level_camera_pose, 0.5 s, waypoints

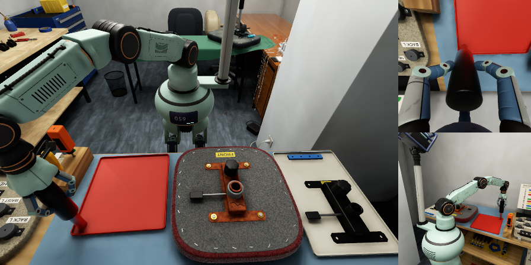R -386 487 255, 0 100 -1, 89 0 -46, 43, tips 0 -30 146, 25 15 146, -27 15 147. Base. Camera 679, 1 68 73, 100 -1 0
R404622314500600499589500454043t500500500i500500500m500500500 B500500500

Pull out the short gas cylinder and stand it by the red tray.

R404623314500600500589500454066t500488500i511507500m491506500
